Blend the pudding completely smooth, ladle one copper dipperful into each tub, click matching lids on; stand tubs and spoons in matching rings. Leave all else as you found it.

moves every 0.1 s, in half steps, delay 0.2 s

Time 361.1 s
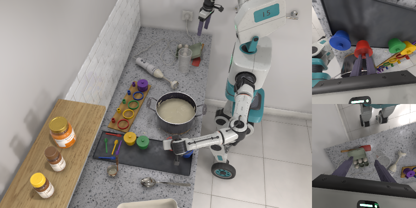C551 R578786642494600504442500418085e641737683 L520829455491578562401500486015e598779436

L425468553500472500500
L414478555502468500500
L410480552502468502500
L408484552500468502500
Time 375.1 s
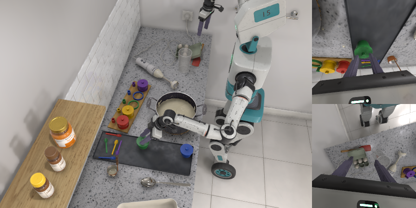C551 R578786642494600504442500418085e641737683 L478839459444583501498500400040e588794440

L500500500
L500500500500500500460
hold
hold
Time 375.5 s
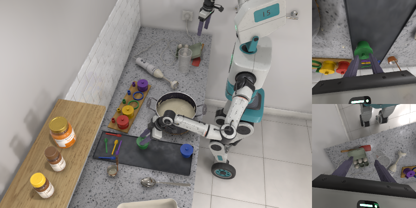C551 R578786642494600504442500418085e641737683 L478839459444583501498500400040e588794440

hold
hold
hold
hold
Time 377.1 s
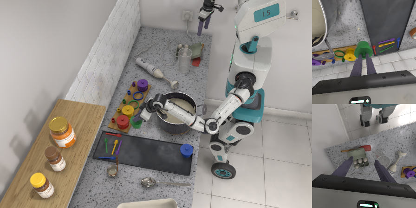C551 R578786642494600504442500418085e641737683 L467818489450583524458500409015e565799459

L474474595500534502500
L478484598500534502500
L480494598500536500500
L487510595500536500500
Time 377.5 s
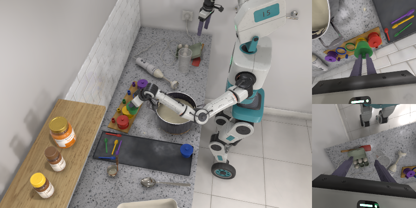C551 R578786642494600504442500418085e641737683 L462813510457583536435500424015e555795473

L491524590500536502500
L500542575500534502500
L506552560500530500500
L506548537500522500500
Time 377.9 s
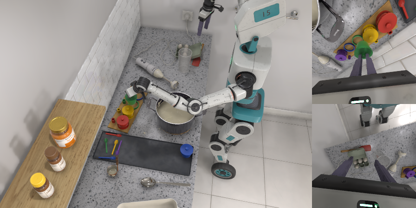C551 R578786642494600504442500418085e641737683 L460818529469583546417499445015e549793486

L504532523502514500500
L504514511502508500500
hold
hold
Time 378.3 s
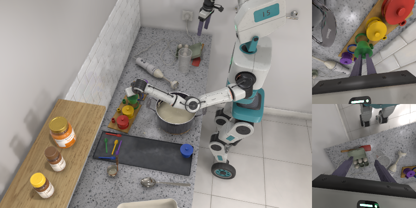C551 R578786642494600504442500418085e641737683 L461826535475583551410500456015e548795489

hold
hold
hold
hold
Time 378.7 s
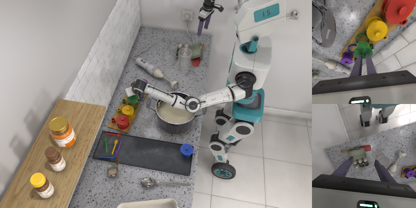C551 R578786642494600504442500418085e641737683 L461826535475583551410500456015e548795489

hold
L500516498
L500532498e501512492
L500542498e503518492
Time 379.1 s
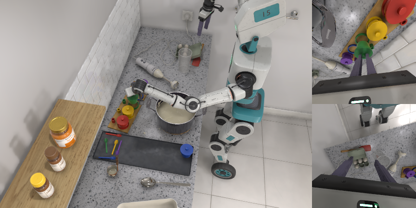C551 R578786642494600504442500418085e641737683 L461827535475583550410500456015e548796489

L500544500e503518492
L500534500500500500500e503516496
L500522500498500500525
L500508502500500500500
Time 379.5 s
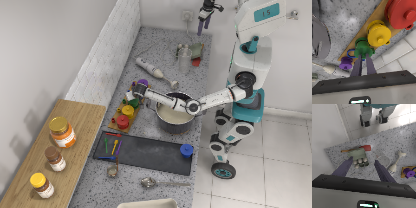C551 R578786642494600504442500418085e641737683 L461836535475583550410500456015e549800488

L500502500
hold
hold
hold
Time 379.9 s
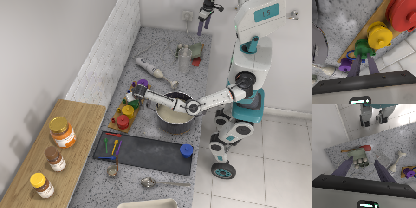C551 R578786642494600504442500418085e641737683 L461837535475583550410500456040e549800488

hold
hold
hold
hold
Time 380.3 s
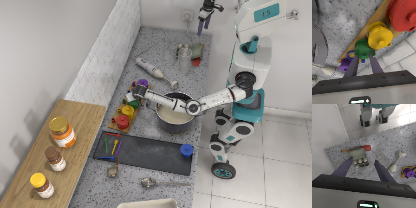C551 R578786642494600504442500418085e641737683 L461837535475583550410500456040e549800488

hold
L500488500
L502474498498500500500
L512454490496498501500
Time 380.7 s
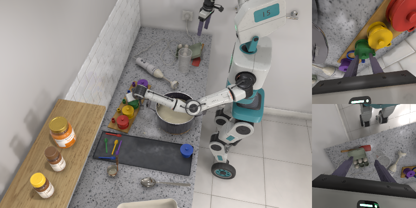C551 R578786642494600504442500418085e641737683 L461836535475583550410500456040e549800488

L522440477491496503500
L537434461485494506500
L551436450481492507500
L561446439481492505500
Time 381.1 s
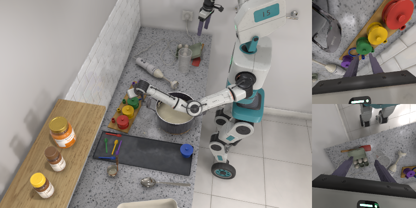C551 R578786642494600504442500418085e641737683 L466824530472585544412494453040e551797482

L566456434481494503500
L568468428483496503500
L571476424488498502500e548492427
L573484423490500500500
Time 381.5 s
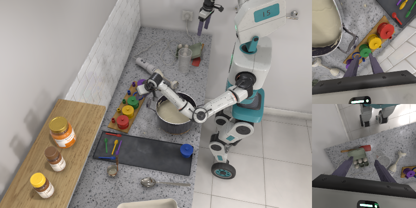C551 R578786642494600504442500418085e641737683 L479814516465589530415483450040e558797468

L573490423492502501500
L571500422494504499500
L572506421498508498500
L572512421501510496500
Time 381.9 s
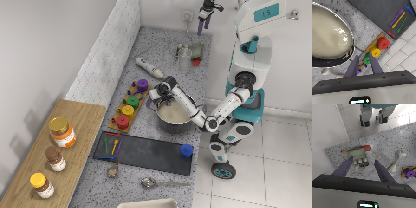C551 R578786642494600504442500418085e641737683 L495812499464590524415478452040e572795451

L573514423503510496500
L571514424505512497500
L571516426507514495500e628394462
L569518426511516494500
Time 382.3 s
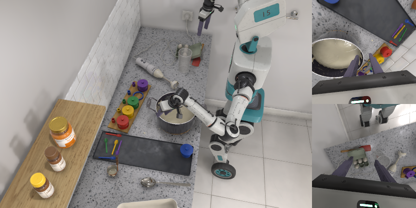C551 R578786642494600504442500418085e641737683 L511815482467590528411481458040e597781436

L567522424515516494500
L565526425517518495500
L565528427517522493500
L562530431519524493500
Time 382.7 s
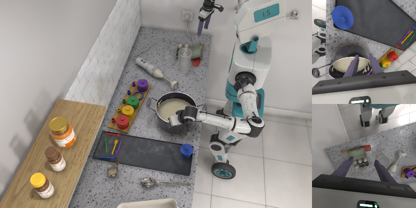C551 R578786642494600504442499418085e641737683 L525819466475588541406488468040e617768434

L559530435521524493500
L552528440521522493500
L545524449519522493500
L532518465513516494500
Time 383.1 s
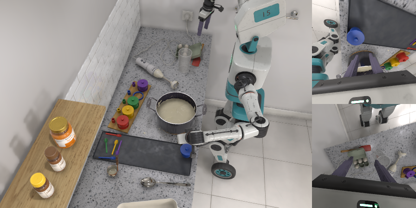C551 R578786642494600504442499418085e641737683 L538825451487580558402496483040e619770433

L520512479507510497500
hold
L502502498
hold
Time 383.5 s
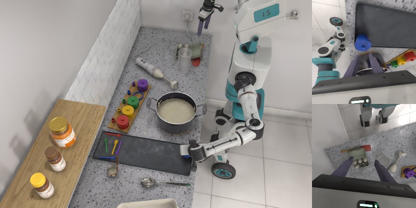C551 R578786642494600504442500418085e641737683 L543828446494576564400499491040e615772433

hold
L498514502
L497528504
L497540506
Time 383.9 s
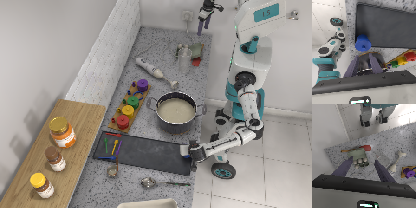C551 R578786642494600504442500418085e641737683 L543829446494577564400499491040e615773433

L497542504
L498534502
L498520502
L500508502
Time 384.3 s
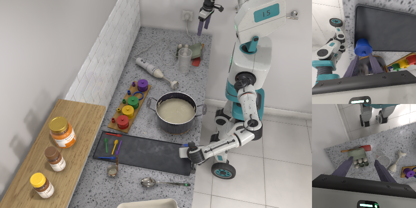C551 R578786642494600504442500418085e641737683 L542837447494576564400499491040e614774433

hold
hold
L500500500500500500460
hold
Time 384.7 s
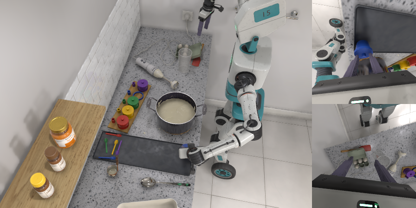C551 R578786642494600504442500418085e641737683 L542839447494577564400499491040e614774433

hold
hold
hold
hold
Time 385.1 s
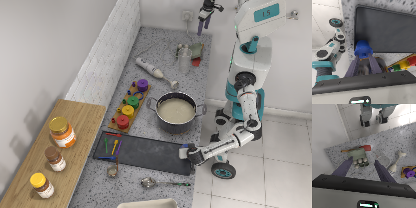C551 R578786642494600504442500418085e641737683 L542838447494577564400499491017e614774433

hold
hold
hold
hold
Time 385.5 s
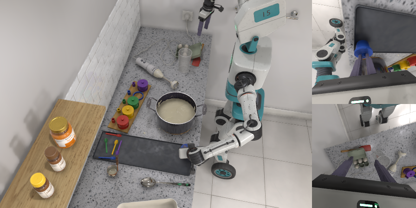C551 R578786642494600504442500418085e641737683 L542839447494577564400500491015e614774433

hold
L496486501
L491470505
L473452514500496500500
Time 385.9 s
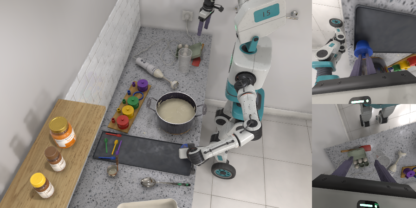C551 R578786642494600504442500418085e641737683 L542838447494577564400500491015e614774433

L449442524500494500500
L429440535500492500500
L418442541502490500500
L415446549502488500500
